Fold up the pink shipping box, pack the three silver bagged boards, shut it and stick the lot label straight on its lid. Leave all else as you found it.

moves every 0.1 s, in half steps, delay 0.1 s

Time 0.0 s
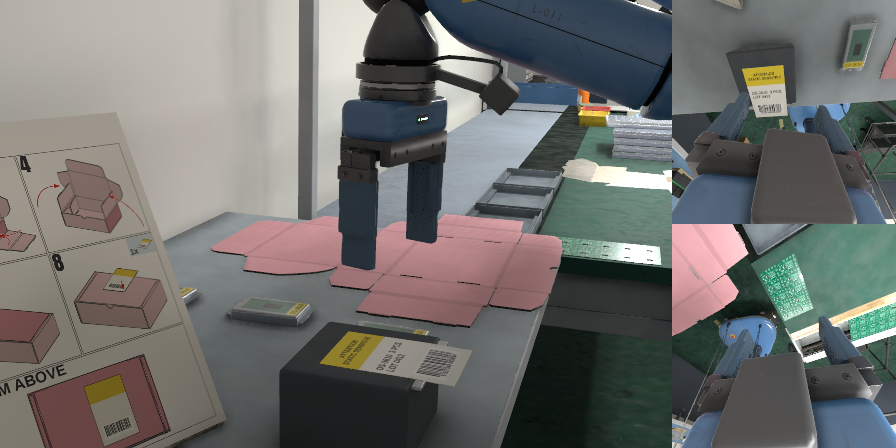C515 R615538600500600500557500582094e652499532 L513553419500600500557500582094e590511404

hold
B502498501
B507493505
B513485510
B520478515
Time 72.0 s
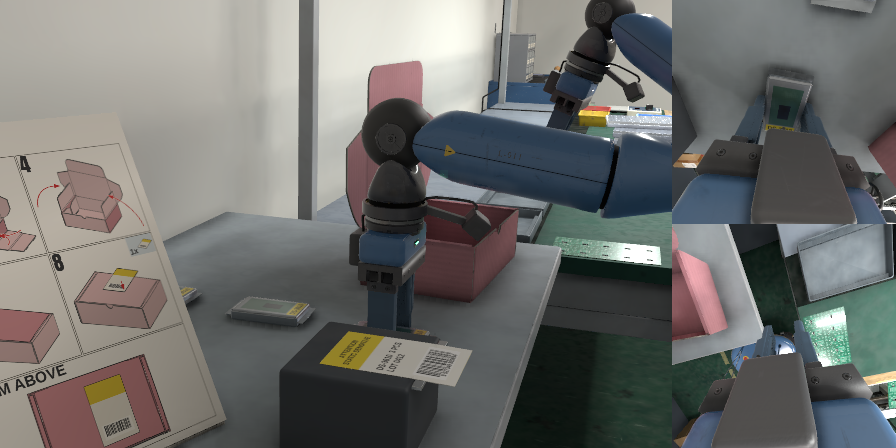C515 R587557585469594515543500590029e661537531 L516592460500600500535500594052e593536441

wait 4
L502500499
hold
L502498499
hold
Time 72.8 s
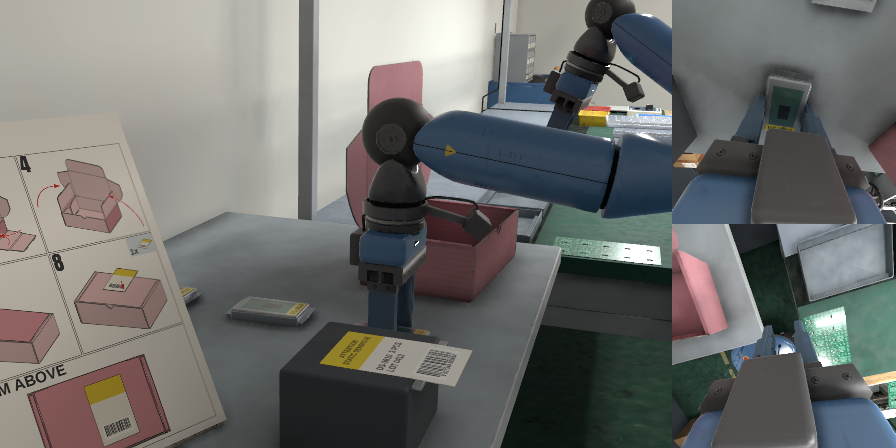C515 R587557585469594515543500590029e661537531 L516592460500600500535500594051e594536441

hold
hold
L500454500
L503410505
L508410523
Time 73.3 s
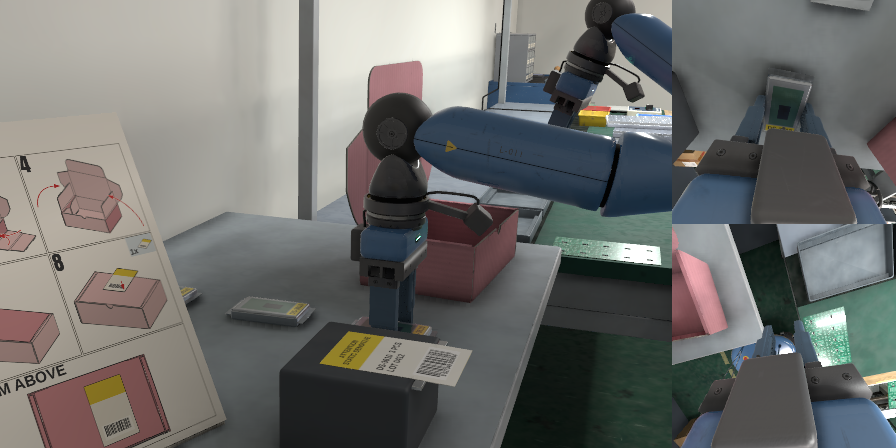C515 R587557585470594515543500590029e661537531 L516585460500600500535500594051e593536441

L516430544500502500500
L525452569500504500500
L531472588
L534482598501504502500
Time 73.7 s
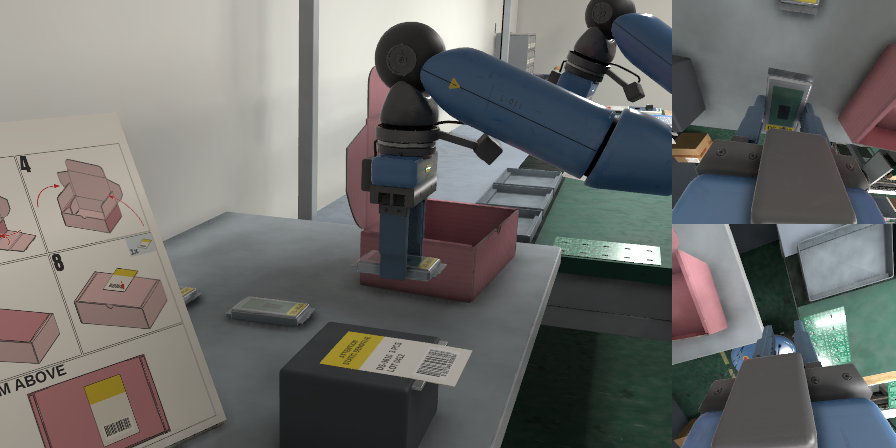C515 R587557585470594515543500590029e661538531 L521571472499600500536500593051e592535445

L536484601504504503500
L538486600504504502500
L536488601503504501500
L535490602502504499500
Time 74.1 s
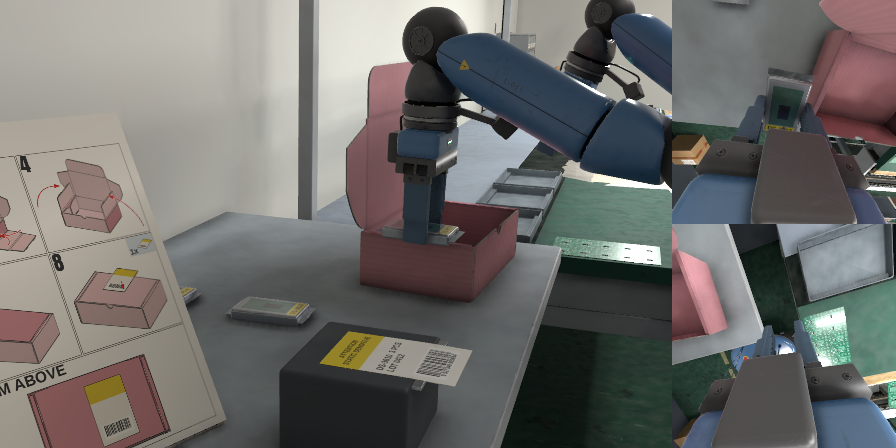C515 R587557585470594515543500590029e661537531 L529568495497600501539500592051e592534451

L535492602
L533494603498502497500
L533496603498504497500
L532498601
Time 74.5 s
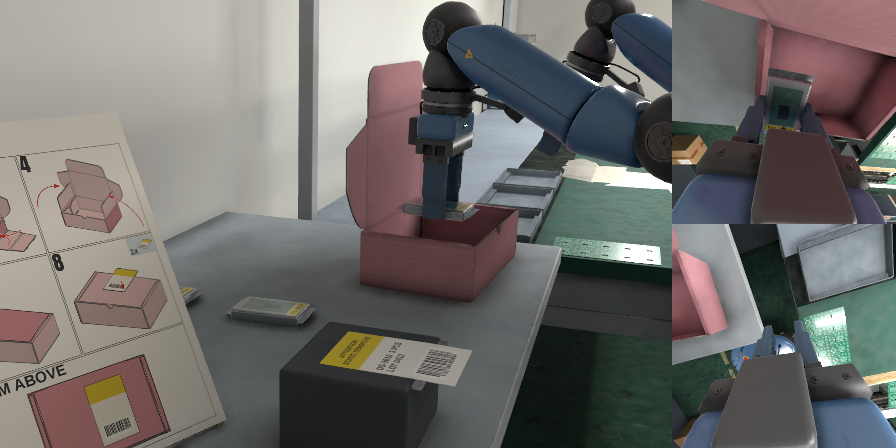C515 R587557585470594515543500590029e661537531 L536567517499600500541501591051e588531463

L528506594502502499500
R502498499 L522530575502502499500
L514556549
L507582521
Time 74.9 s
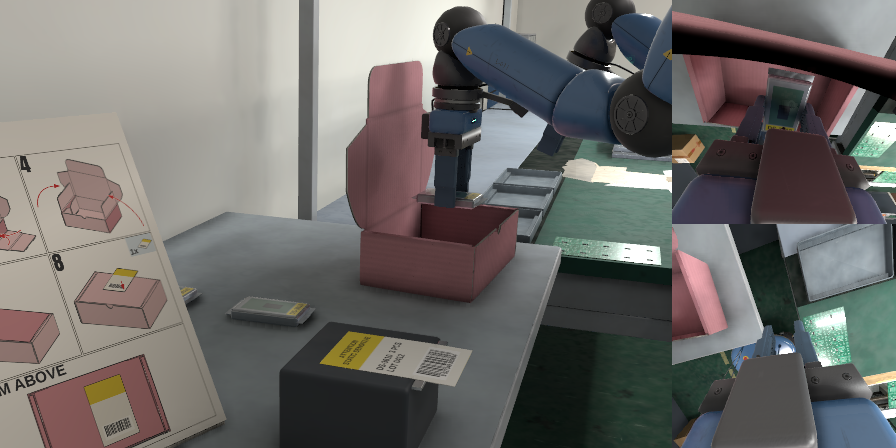C515 R587557585469594515543500590029e661537531 L542571536500600500543501590051e587527472

L501596506
L499580498
R500500500 L498554497
L498528497
